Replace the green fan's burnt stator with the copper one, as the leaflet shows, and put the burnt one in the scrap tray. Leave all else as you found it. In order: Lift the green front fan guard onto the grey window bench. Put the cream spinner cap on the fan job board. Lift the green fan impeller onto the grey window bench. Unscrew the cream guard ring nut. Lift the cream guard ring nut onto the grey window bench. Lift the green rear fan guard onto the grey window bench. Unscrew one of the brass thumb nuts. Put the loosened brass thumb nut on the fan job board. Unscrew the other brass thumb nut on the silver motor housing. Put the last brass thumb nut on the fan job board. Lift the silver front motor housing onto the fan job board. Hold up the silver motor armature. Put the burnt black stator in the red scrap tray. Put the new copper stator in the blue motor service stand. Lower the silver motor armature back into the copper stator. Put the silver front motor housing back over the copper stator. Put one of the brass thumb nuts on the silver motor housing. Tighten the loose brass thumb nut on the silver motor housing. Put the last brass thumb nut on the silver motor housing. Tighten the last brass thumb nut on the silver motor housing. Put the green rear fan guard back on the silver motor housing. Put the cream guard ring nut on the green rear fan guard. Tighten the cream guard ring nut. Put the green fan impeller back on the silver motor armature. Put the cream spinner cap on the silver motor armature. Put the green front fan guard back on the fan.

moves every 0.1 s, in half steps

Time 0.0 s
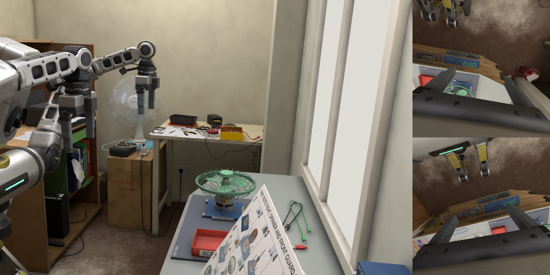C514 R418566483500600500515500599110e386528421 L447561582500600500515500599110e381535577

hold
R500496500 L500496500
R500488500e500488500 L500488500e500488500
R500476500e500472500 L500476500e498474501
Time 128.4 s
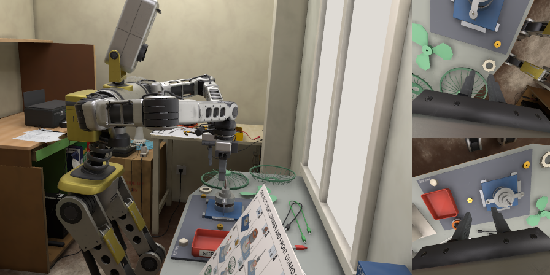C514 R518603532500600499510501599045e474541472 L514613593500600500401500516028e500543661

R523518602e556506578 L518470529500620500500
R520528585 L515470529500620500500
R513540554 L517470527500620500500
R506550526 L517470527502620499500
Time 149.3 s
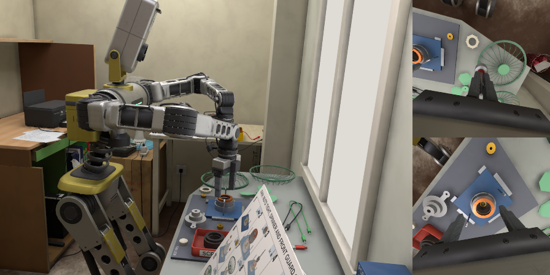C514 R521622545500600500557500582078e484550487 L521605603500600500510500599008e494543672

R486440434500480500500 L503492402
R479444411500476500500 L502492382
R475452396500472500500 L500496373e545488387
R473460393501470502500 L502500372
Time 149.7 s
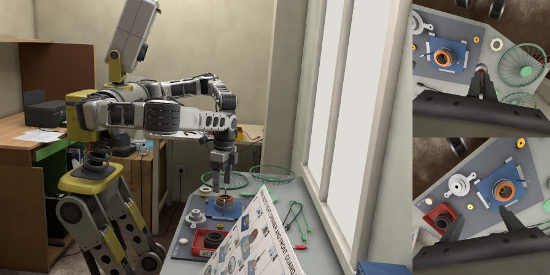C514 R516610526501600500540500591078e474543472 L521604578500600500510500599008e504541651

R473466391501468502500 L505504373
R473470391498468501500e422488432 L503514377
R473474393498470501500 L502526388
R476478404498474501500 L501536412
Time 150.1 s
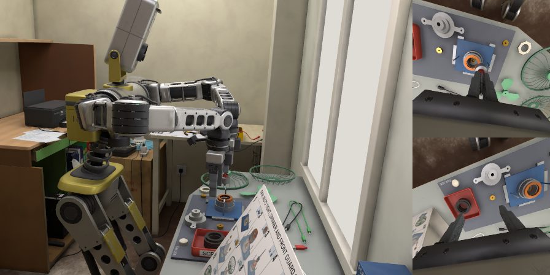C514 R510604503500600501519500598078e458542457 L521608553499600500511500599008e508543625

R482484424498478501500 L501542448
R488490450500486500500 L502540477
R494496477500494500500 L503534495
L503528500
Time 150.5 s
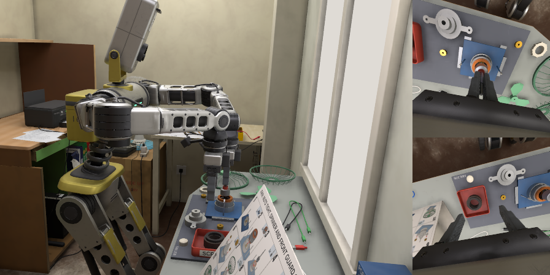C514 R508602494500600501510499600078e449543452 L522616548500600500510500599008e508548618

L501526502
L498524501
L500524500
L500524500
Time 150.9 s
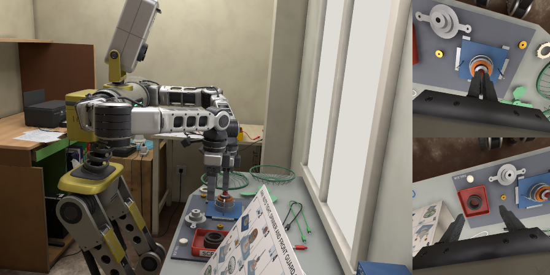C514 R508602494500600500510500599078e449543452 L522622548500600500510500599008e508551617

L500526500
L500520500
L500510500
L500502500
hold
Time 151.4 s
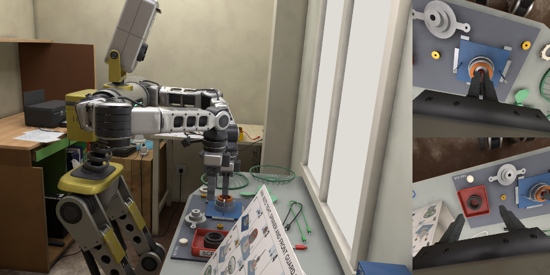C514 R508602494500600500510500599078e449543452 L522625548500600500510500599008e508554617

hold
R500500500500500500467 L500502500500500500520
hold
hold
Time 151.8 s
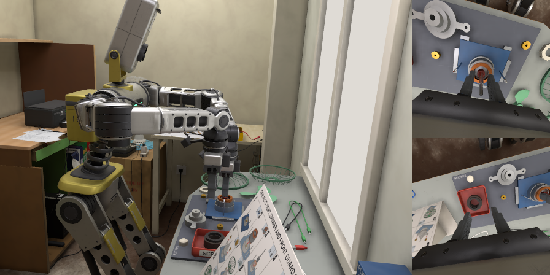C514 R508602494500600500510500599045e449543452 L522625548500600500510500599028e508554617

hold
L500490500
L500466500
L500442500
L498426501
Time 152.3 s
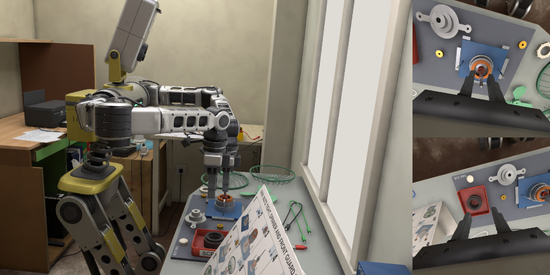C514 R508602494500600500510500599045e449543452 L522619548500600500511500599028e508550617

L499426506500488500500
L499440518500460500500
R496504508 L499460534500430500500
R490514529 L499476547501406502500e498468545
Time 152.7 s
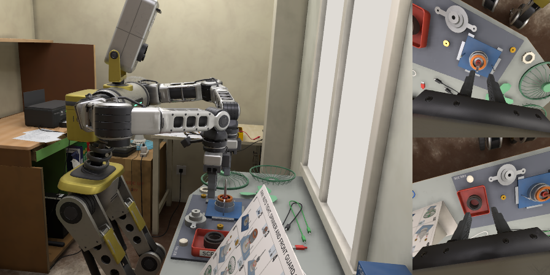C514 R508603494500600500510500599045e449543452 L521606552500600500483500598028e508543622

R479528553 L499484552501392502500e498474548
R469544576 L500488554500386500500e497482551
R464556589 L497492554500386500500e495480551
R462562590 L497494554500386500500
